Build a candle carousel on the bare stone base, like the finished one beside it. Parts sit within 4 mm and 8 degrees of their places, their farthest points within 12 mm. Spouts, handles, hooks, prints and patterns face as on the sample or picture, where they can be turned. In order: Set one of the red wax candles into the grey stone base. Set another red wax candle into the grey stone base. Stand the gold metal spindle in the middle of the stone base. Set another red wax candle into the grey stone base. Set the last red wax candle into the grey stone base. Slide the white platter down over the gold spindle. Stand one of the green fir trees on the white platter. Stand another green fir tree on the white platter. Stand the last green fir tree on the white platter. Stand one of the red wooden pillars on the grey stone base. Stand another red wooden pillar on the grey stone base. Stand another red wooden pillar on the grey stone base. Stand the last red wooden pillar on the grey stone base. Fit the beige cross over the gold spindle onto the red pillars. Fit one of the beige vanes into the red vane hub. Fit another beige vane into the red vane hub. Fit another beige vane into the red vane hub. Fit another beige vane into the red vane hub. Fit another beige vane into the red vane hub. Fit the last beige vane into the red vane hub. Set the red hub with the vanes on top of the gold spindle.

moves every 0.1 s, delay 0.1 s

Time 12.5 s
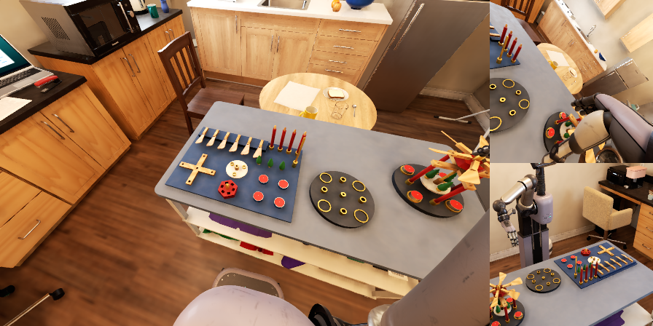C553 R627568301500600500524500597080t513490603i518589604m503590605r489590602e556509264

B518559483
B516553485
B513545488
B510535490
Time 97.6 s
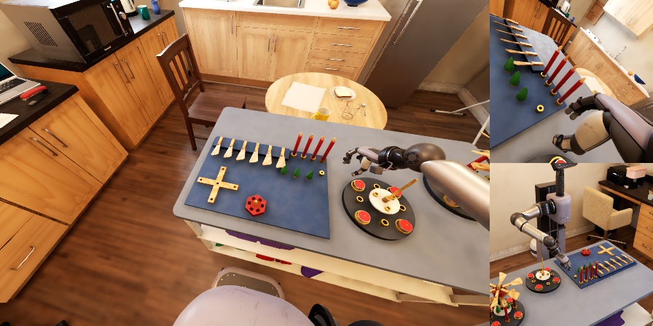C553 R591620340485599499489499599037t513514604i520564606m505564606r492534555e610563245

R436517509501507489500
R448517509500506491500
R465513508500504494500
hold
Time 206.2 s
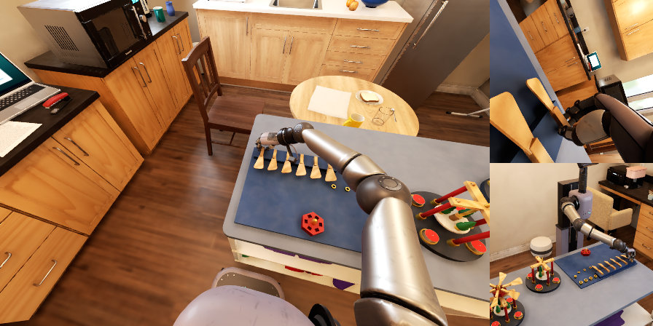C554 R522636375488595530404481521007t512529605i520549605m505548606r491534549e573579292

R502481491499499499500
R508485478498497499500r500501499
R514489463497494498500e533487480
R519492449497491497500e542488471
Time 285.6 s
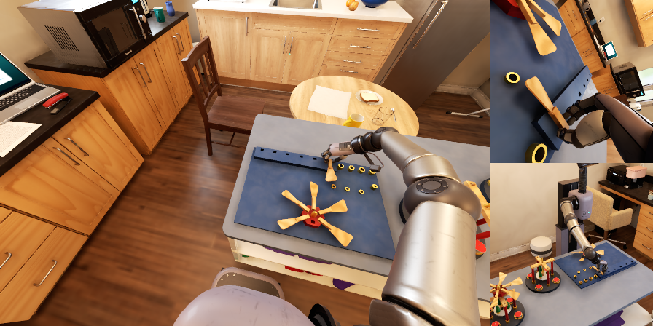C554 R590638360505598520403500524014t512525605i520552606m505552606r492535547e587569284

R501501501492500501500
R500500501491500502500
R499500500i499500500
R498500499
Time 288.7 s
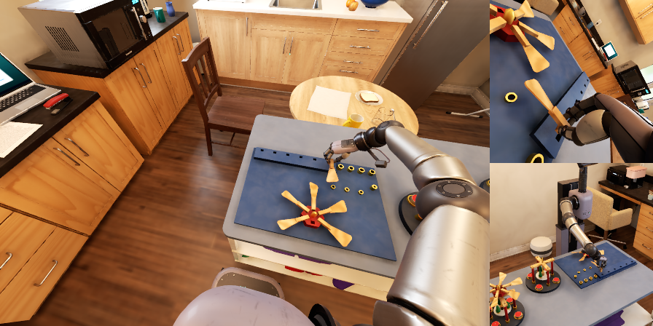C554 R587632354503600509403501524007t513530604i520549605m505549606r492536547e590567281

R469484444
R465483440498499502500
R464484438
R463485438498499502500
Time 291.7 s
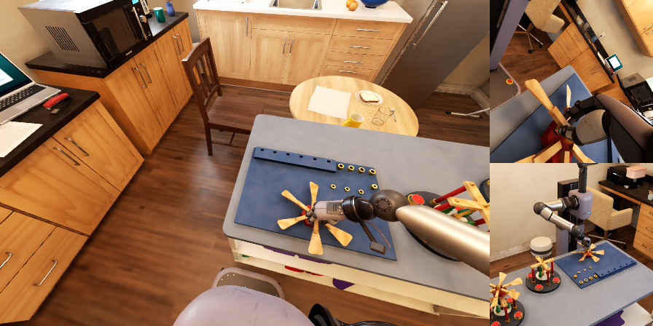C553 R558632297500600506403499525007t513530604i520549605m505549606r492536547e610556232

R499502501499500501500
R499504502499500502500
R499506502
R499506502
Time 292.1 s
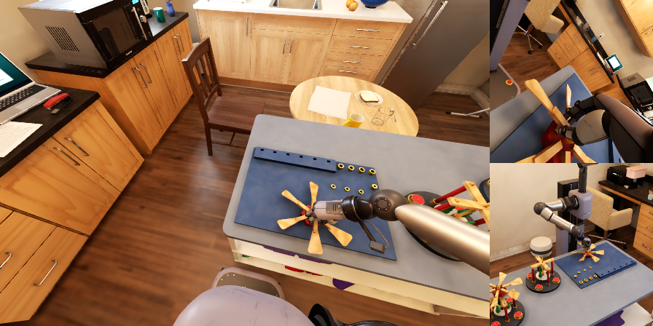C553 R558632297499600505403498525007t513530604i520549605m505549606r492536547e610556233

R499506501
R499505500
R499504500
hold
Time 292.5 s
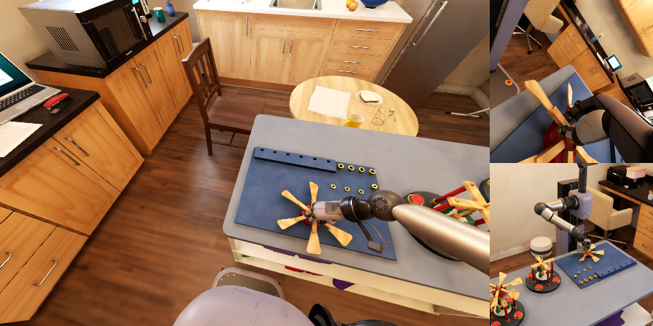C553 R558634298498600505403497525007t513530604i520549605m505549605r492536547e610556234

hold
hold
R499504500t502521491i498489495m500490495r500501500
R499506500t502522491m499489495
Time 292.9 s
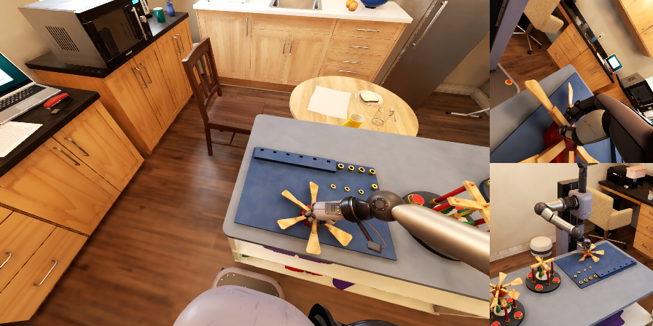C553 R558635298498600505403497525007t513530604i520549605m505549605r492536547e610556234

R500507500m499489495
hold
R500505501
hold
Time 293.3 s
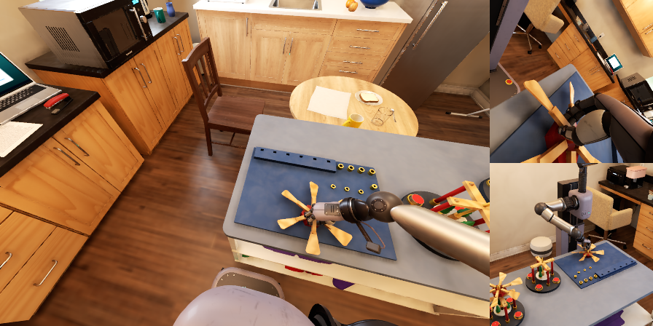C553 R558636298498600506403497525006t513530604i520549605m505548605r492537547e611557235

R499501501
R499498501t502517493i499492497m500492496
R499497500t500506498i500497499m500497499
Rt500499500i500501500m500501500
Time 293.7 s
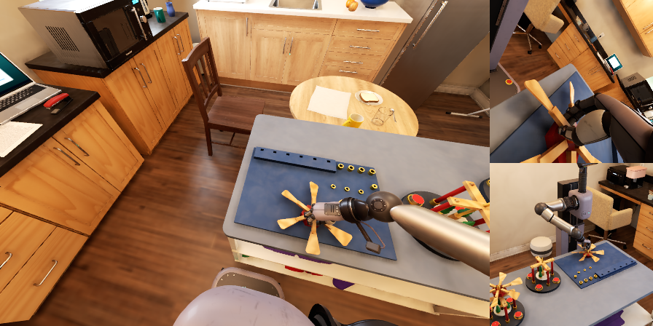C553 R558636298498600505403497525007t513529604i520549605m505549605r492537547e610556235

Rt500498500i500502500m499502500
Rt500497500i500503500m500503500
R499499500i500503500m500503500
Ri500502500
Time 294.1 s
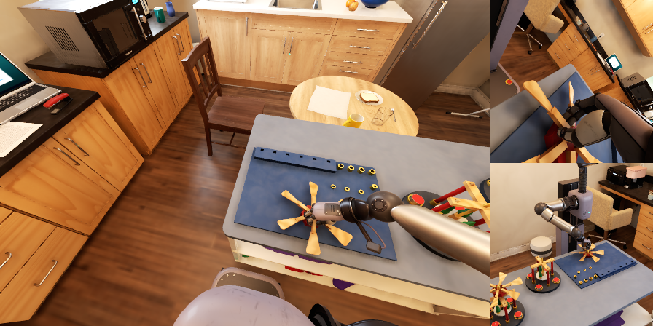C553 R558635298498600505403497525012t512526605i520551605m505551605r492537547e610556235

Rt500499500r500499503
R499498500r500498505
R499490500r500498506
R498482501r500498505
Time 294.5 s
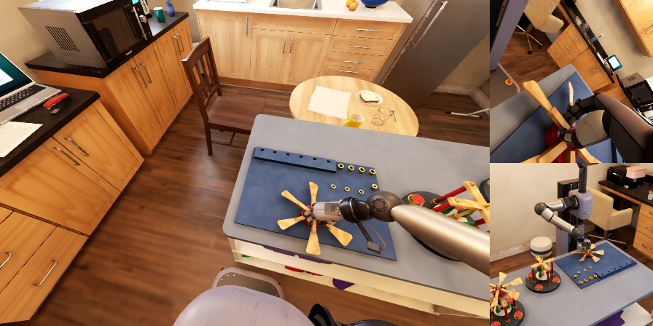C553 R558635298498600505403497525015t512525605i520553605m505553606r492535550e610556234

R494482505r500499504
R489490508i500501500
R489501508
R492508505
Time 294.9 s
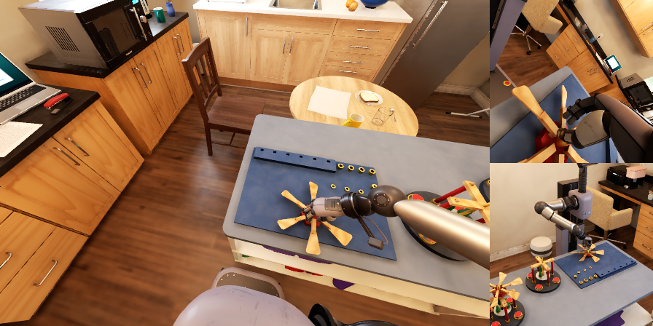C553 R556630299499600505403497525015t512525605i520553605m505553606r492534555e610555235

R497511502
R499512500
R499511500
R499512500
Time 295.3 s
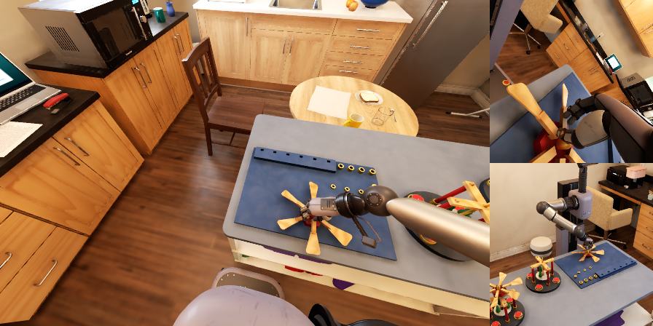C553 R555633300498600505403497525016t513525605i520554605m505553606r492534555e609553239

R499510500
hold
R500507500
R500507500
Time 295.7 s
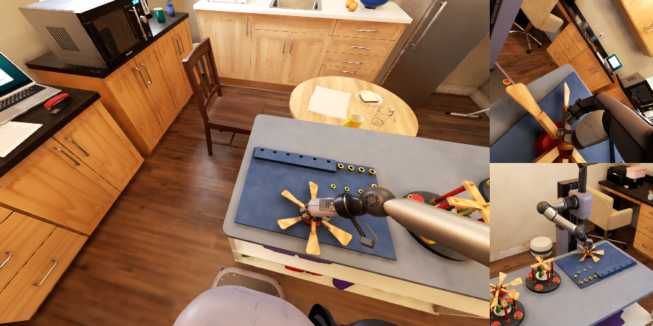C553 R555635301499600506403498525016t512525604i520554605m505553606r492534555e610553240

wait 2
R501497502499500501500t500494500i500505500m500506499
R504488504498499500500t500493500
R510483512496499500500t501492500m500505500
R514482516495499499500t500497500
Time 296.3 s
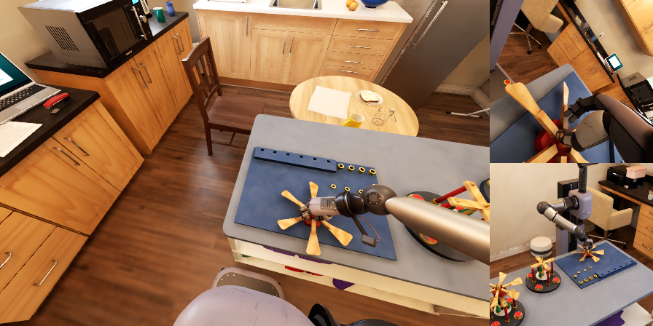C554 R556633301499600504403498524025t512520604i520558605m505558605r492534555e609553239

R512488514t500500501
Rt500502500
hold
Rt500501500
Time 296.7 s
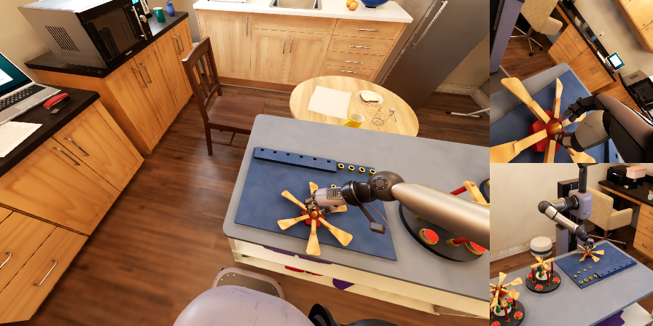C554 R559629305500600500403500524027t513519605i520559605m505559605r492534555e608551242

hold
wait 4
R499510500t500506500i500496500m500495500
R499518500500500499500
R499518500i500496500m500495500
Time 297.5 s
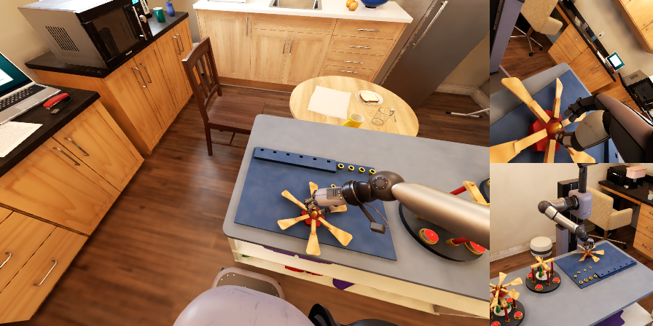C553 R559630305500600500403500524025t513521605i520558605m505558605r492534555e608551242

R499511500t500505500i500496500m500495500
Rt500505500i500496500m500495500
Rt499500500i500496500m500495500
Rt500498500i500496500m500495500
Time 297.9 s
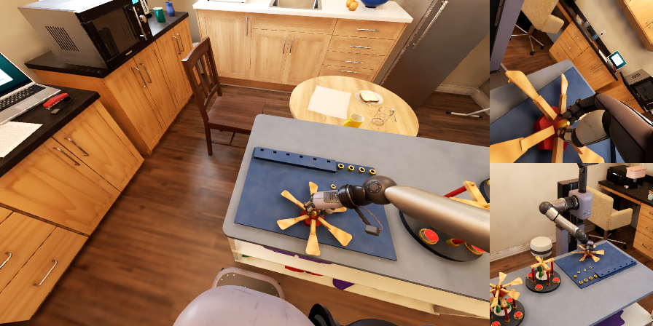C553 R559634305501600500403500524012t513527605i520553605m505552605r492534555e608552244

Rm500500499
Rt501508498i499499500m500499499
Rt501513496i499499499m500498498r500501498
Rt501513496i499497498m500496498r500500497
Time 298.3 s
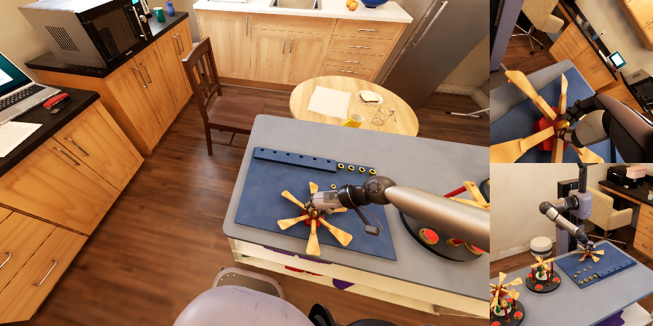C553 R559635305501600500403501524012t513526605i520550605m505550605r492534555e608552244

Rt500508498
Rr500500498
Rr500500498
R501495499500501500500r500500498
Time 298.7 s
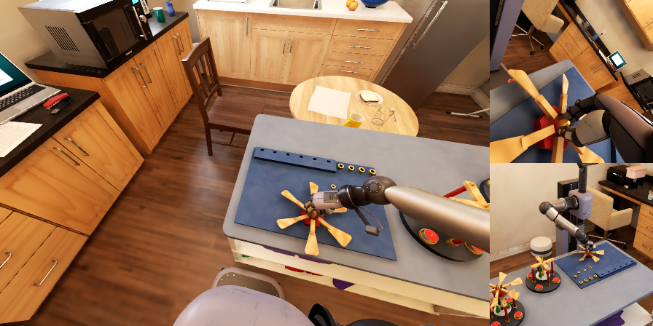C553 R559635305501600500403501524009t513528604i520551605m505550605r492534552e608552244

R505489499500503500500
R516480498500508500500r500500498
R531473497500515500500e507511458
R544468496500520500500e509528443
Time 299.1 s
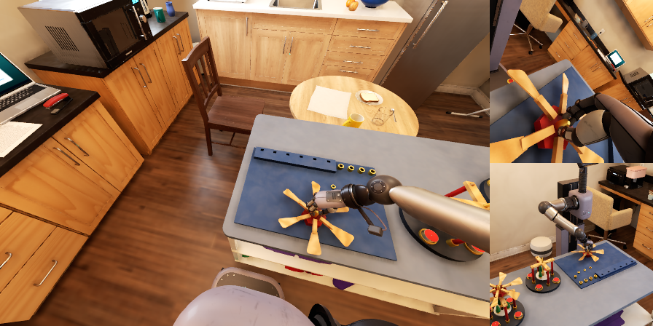C554 R561632304500600500404500527009t513528604i520551605m505550605r492534550e609552241

R551465496500523500500t500509497i499495499m500495498r500501498e507559437
R553465496500524500500t501511497m500494498e501579448
R555466497499525500500e496571462
R558467497499526499500r500501499e493547474
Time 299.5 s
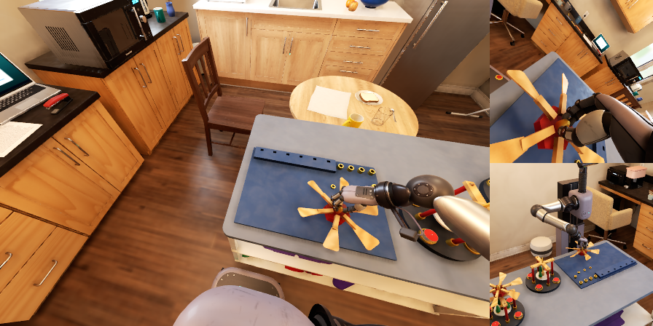C553 R577621303500600501413499549009t513528604i520551605m505550605r492535548e611567222

R560467496499526499500e494522481
R560465497499526499500i499494498e496508487
R560466497499526499500e498501492
R559466498499526499500
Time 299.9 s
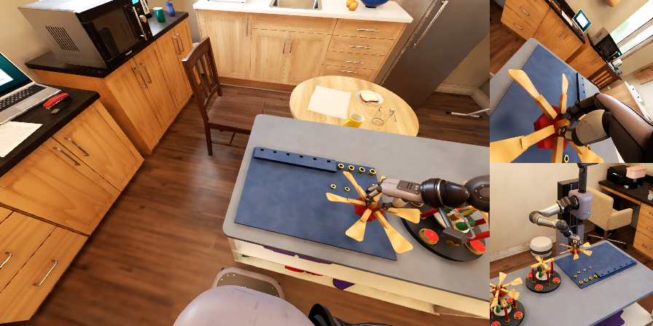C553 R596610302500600500431500572009t513529605i520551605m505550605r492536547e609579215

R559467499500525499500
R559468499500525499500
R560469499500525500500
R560470499500525500500
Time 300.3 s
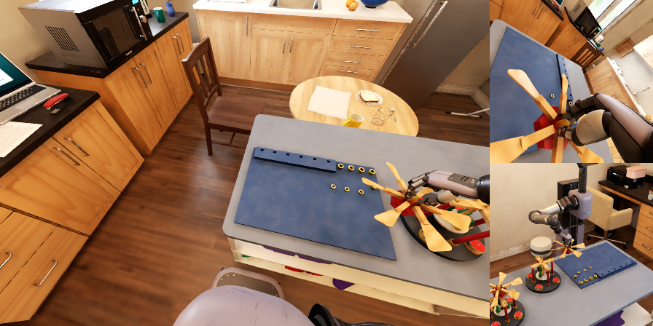C553 R616599301500600500455500589009t513529605i520551605m505549605r492536547e609578215

R560471500500525500500
R561473500500525499500
R562476499499525499500
R563480498499525499500
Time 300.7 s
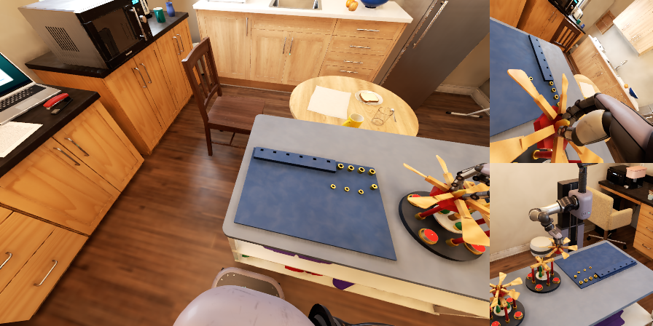C553 R637590301499600500482500598009t513529605i520551605m505549605r492536547e610571218

R564485498499525499500
R559493497500524499500
R549503496500520498500
R533508496500515498500
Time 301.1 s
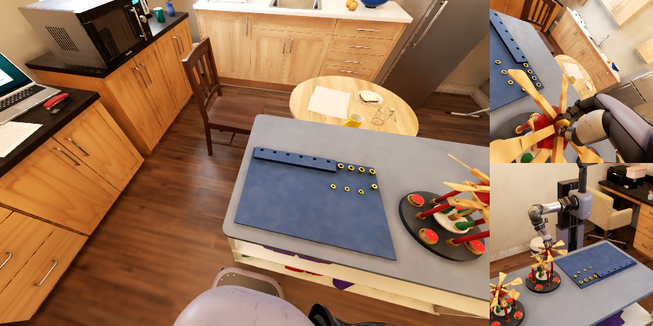C553 R658585300499600499510501599009t513529605i520551605m505549605r492536547e611561224

R518507497
R506502499
hold
hold
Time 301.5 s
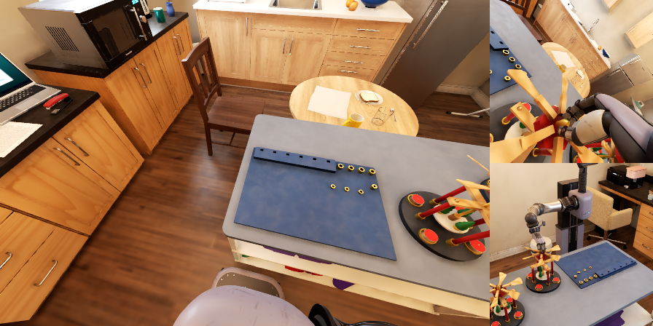C553 R667587299500600499523501597009t513529605i520551605m505549605r492536547e610559227

hold
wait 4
Rt500511497i499495499m499493497r500501500
hold
hold
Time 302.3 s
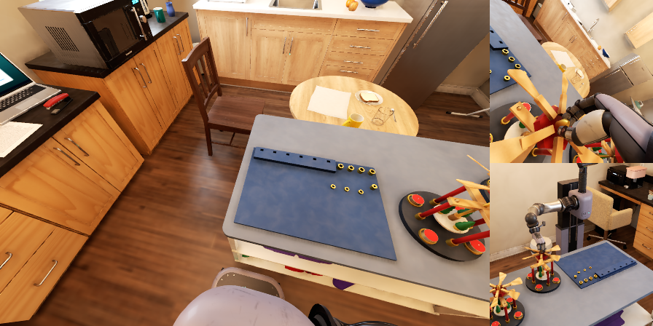C553 R667587299500600499523501597009t513528605i520551605m505549605r492536547e611559227

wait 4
R498499500
hold
hold
R498498500
hold
hold
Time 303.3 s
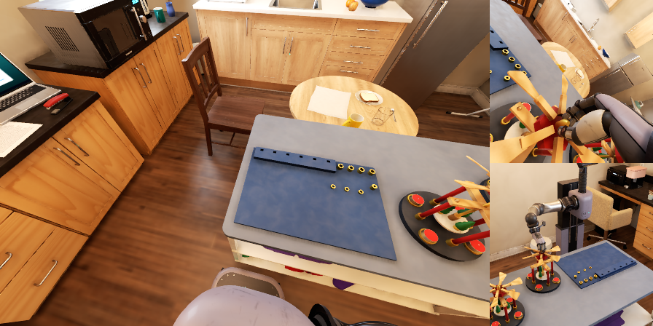C553 R667587299500600499523501597009t513529605i520551606m504549605r492537547e611559227

R498499500501500501500
R497500500501499502500
R497502500
R498503500501499501500
R498505500
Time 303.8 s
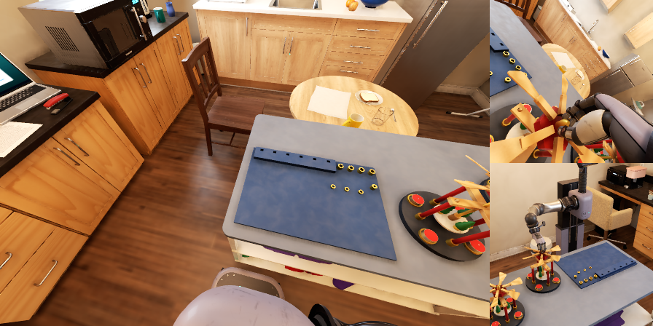C553 R666588299499600500523501597009t513529605i520551606m504549605r492537547e611559227

R498506500t499510496m500495497
R498506500
R499506500
R499506500
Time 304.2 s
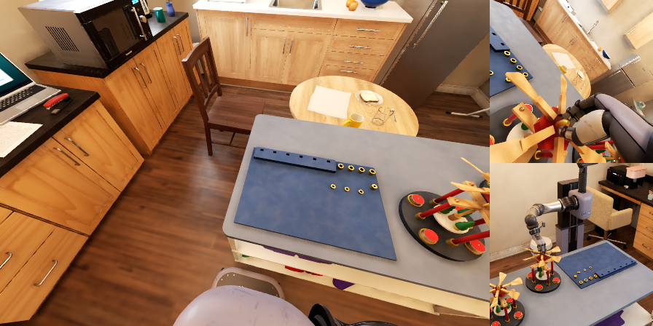C553 R666590299498600500522500597009t512529604i520551606m504549605r492537547e611561226

R499506500
R499506500
R499506499
R499505499
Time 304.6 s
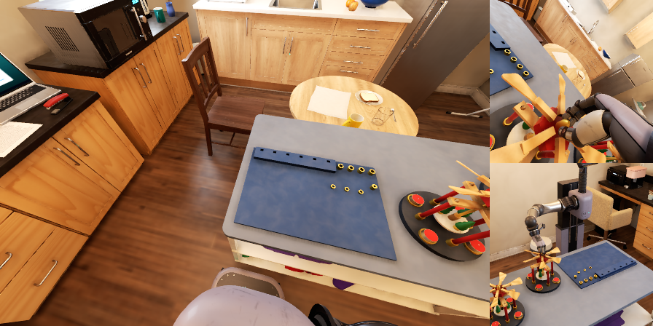C553 R666592299498600500522500598009t512529604i520551606m505549605r492537547e611561226

R499503500
hold
hold
hold
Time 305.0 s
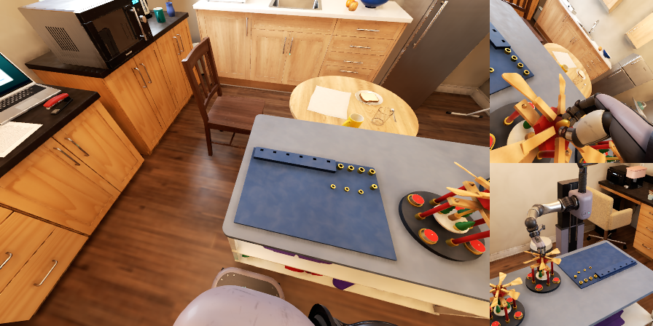C553 R666594299498600500522500598009t512529604i520551606m505549605r492537547e611562226

hold
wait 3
R499499499500504500500
R498498498500507500500t501510498i499495498
hold
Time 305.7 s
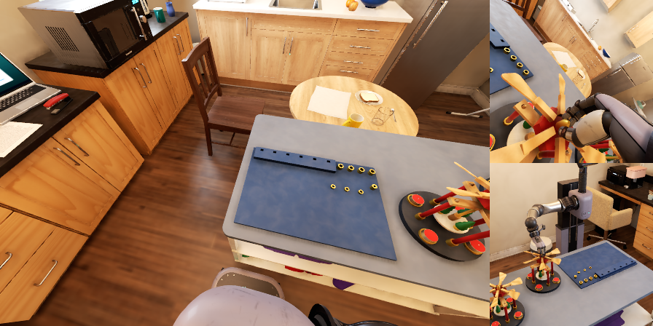C553 R666594299498600500524500597009t512529604i520551606m505549605r492537547e611562226

hold
hold
hold
hold
hold
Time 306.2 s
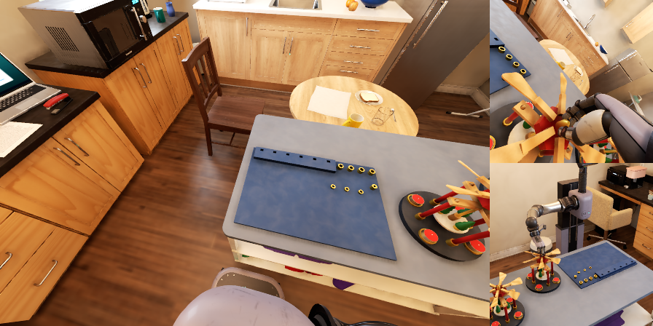C553 R666594299498600501528500596009t512528605i520550605m505549605r492537547e611563224

hold
Rt501505498i500498499m500497499
R499498500t500500499i500499500m500499500
Rt500498500i500501500m500502500
Rt500497500i500503500m500503500
Rt500497500i500504500m500504500
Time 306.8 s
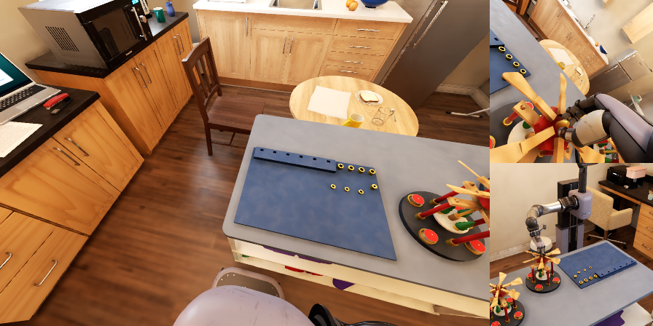C553 R666594299498600501528500596011t512526605i520551605m504550605r492537547e611563224

Rt500494500i500506500m500506500r500499502
Rt500496500i500503500m500504500r500499504
Rt501498500r500499504
R499496500t501494499i500506500m501507500r500499505
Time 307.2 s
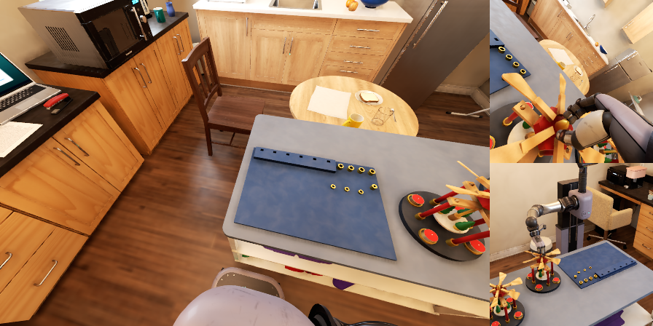C553 R666593299498600501528500596021t512522605i520556605m505555605r492536549e611563224

R499490500t501486499i500514500m501515500r500499504
R498480500t500487500r500499504
R498469500
R498459500m500503500
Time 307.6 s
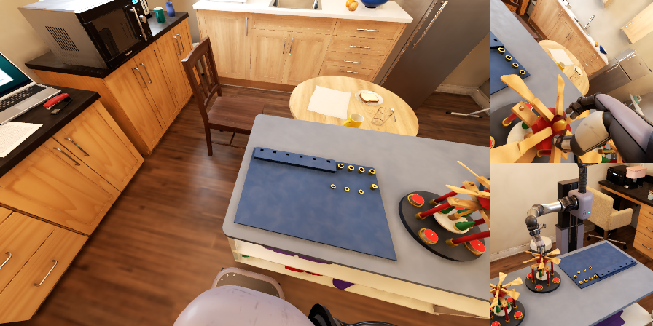C553 R666591299498600501528500596043t513511604i520567605m505568605r492534554e611562225

R499452500
R498453500
R498459500
R498471500
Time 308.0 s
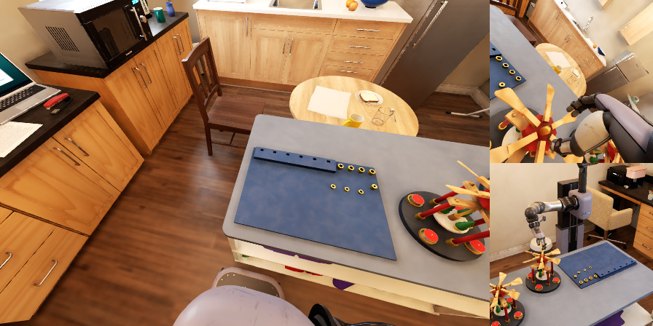C553 R666577299498600501528500596050t512508605i520570605m505571605r492534555e610555229

R499483500
hold
R499498500
hold
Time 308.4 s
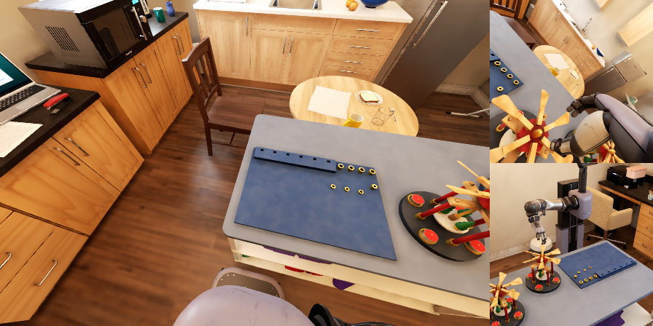C553 R666570299498600501528500596050t512508605i520570605m505571605r492534555e609551231

hold
hold
hold
hold
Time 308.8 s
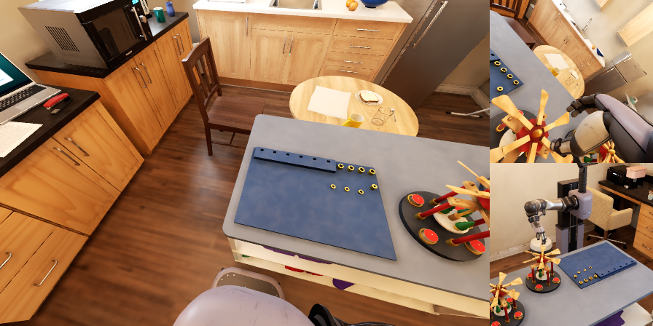C553 R666570299498600501528500596050t512508605i520570605m505571605r492534555e609551231

hold
hold
hold
hold
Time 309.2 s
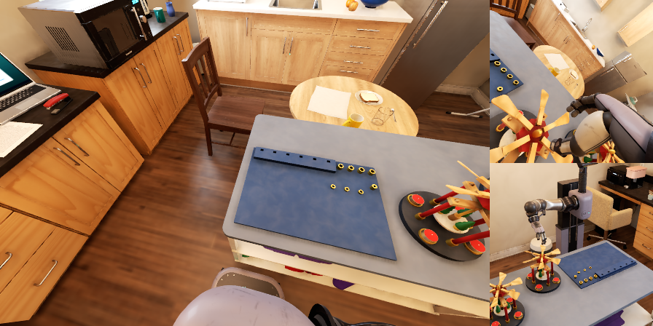C553 R666570299498600501528500596050t512508605i520570605m505571605r492534555e609551231

done
